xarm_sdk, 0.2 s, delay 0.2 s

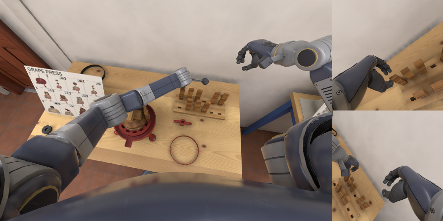R 467 -342 408, 17 4 -98, 96 20 17, 16, tips 15 31 124, 24 63 125, 6 62 125, -10 40 66, -22 39 59. L 555 -145 167, 0 1 -100, -97 26 0, 21, tips 15 -29 124, 24 -65 125, 7 -65 126, -10 -40 66, -21 -39 59. Base. Head -5 65. Camera 94 -7 844, 42 -4 -91, -9 -100 0
right.set_servo_cartesian([467.1, -341.7, 407.9, 170.0, -0.2, 101.8])
right.set_gripper_position(143)
right.move_thumb(15.0, 31.4, 124.0)
right.move_index(24.1, 62.5, 125.4)
right.move_middle(6.4, 62.5, 125.2)
right.move_ring(-9.8, 40.4, 66.0)
right.move_little(-21.7, 39.4, 59.1)
left.set_servo_cartesian([555.1, -144.9, 166.5, 179.9, 0.3, -105.0])
left.set_gripper_position(188)
left.move_thumb(14.6, -28.7, 124.5)
left.move_index(23.5, -65.1, 125.4)
left.move_middle(6.6, -64.7, 125.5)
left.move_ring(-9.7, -40.2, 65.9)
left.move_little(-21.3, -38.7, 59.3)
base.move(0.0, 0.0, 0.0)
head.move(-5.1, 65.0)

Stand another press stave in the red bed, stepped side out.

right.set_servo_cartesian([467.1, -342.3, 407.8, 170.0, -0.2, 101.8])
right.set_gripper_position(145)
right.move_thumb(15.2, 31.9, 124.1)
right.move_index(24.1, 62.1, 125.4)
right.move_middle(6.4, 62.6, 125.2)
right.move_ring(-9.8, 40.4, 66.1)
right.move_little(-21.3, 39.5, 58.3)
left.set_servo_cartesian([555.8, -144.5, 141.4, 179.9, 0.4, -105.1])
left.set_gripper_position(118)
left.move_thumb(15.1, -33.2, 124.0)
left.move_index(23.5, -62.1, 125.4)
left.move_middle(6.6, -62.2, 125.0)
left.move_ring(-9.8, -40.1, 65.5)
left.move_little(-21.0, -38.8, 59.3)
base.move(0.0, -0.1, 0.0)
